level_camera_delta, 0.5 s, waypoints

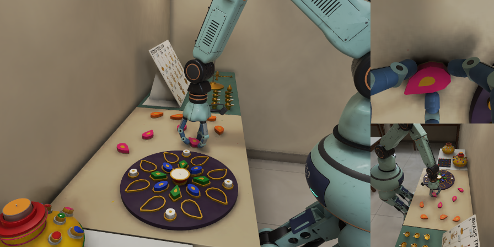R 49 429 774, 0 100 0, -47 0 -88, 39, tips 0 -27 146, 24 14 146, -24 14 146. Base. Camera 1209, 1 43 91, 100 -3 0

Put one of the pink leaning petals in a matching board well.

R500489499500500500481t500508497i491494497m510495497 B500500500
